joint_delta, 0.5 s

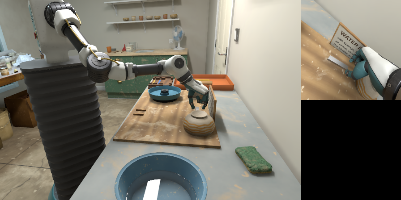R joints 8 49 75 27 -57 37, 439 -629 62, 0 0 -100, 76 -66 0, 17, tips 15 25 124, 15 70 126, 6 43 74, -10 40 66, -21 39 59. Torso joints 449. Base. Camera -164 -1188 412, 49 79 -36, 84 -54 -5

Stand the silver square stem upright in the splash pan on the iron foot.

R524458438467538478500t500499500i500499500m500500500r500500500l500500500 B500500500
